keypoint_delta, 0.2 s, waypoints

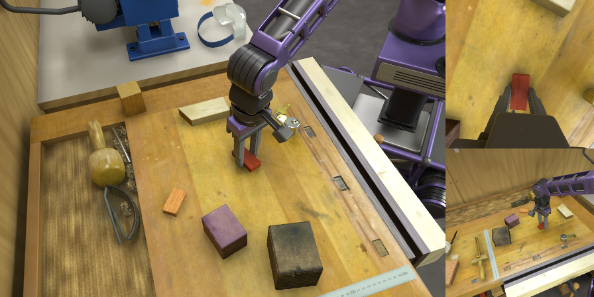R 21 631 487, -4 100 4, 79 0 61, 29. Camera 649, -4 78 63, 100 5 0

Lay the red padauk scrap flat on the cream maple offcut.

R495477509512500503489500493
